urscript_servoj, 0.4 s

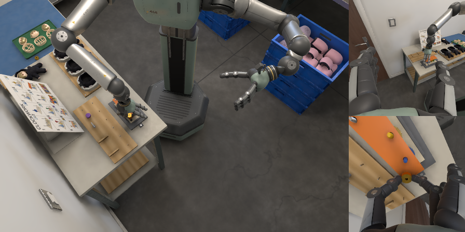R joints 82 27 -112 97 -66 -11 49, 477 -126 884, 0 -1 -100, -36 93 -1, 18, tips 0 -19 144, 23 89 139, 0 16 146, -23 86 142. L joints -30 59 57 121 -62 39 145, 438 345 1270, 52 -82 -25, -86 -51 -10, 126, tips 0 76 145, 23 -74 147, 0 -74 147, -23 -74 147. Torso joints 857. Base. Camera 1005 275 2175, -41 -12 -91, -24 97 -1
servoj([1.4272, 0.4666, -1.9483, 1.6958, -1.1513, -0.1898, 0.8515]) # right
rq_move(219) # right
set_thumb([0.000, -0.019, 0.144]) # right
set_index([0.023, 0.089, 0.139]) # right
set_middle([0.000, 0.016, 0.146]) # right
set_ring([-0.023, 0.086, 0.142]) # right
servoj([-0.5282, 1.0227, 0.9932, 2.1162, -1.0863, 0.6743, 2.5347]) # left
rq_move(0) # left
set_thumb([0.000, 0.076, 0.145]) # left
set_index([0.023, -0.074, 0.147]) # left
set_middle([0.000, -0.074, 0.147]) # left
set_ring([-0.023, -0.074, 0.147]) # left
set_torso([0.857])
set_base([0.000, 0.000, 0.0000])

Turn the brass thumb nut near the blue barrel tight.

servoj([1.3414, 0.4919, -1.8216, 1.6856, -1.2424, -0.2568, 1.7195]) # right
rq_move(248) # right
set_thumb([0.000, -0.008, 0.140]) # right
set_index([0.023, 0.083, 0.144]) # right
set_middle([0.000, -0.002, 0.139]) # right
set_ring([-0.023, 0.089, 0.140]) # right
servoj([-0.5278, 1.0227, 0.9949, 2.1169, -1.0872, 0.6747, 2.5359]) # left
set_base([0.000, 0.000, -0.0002])
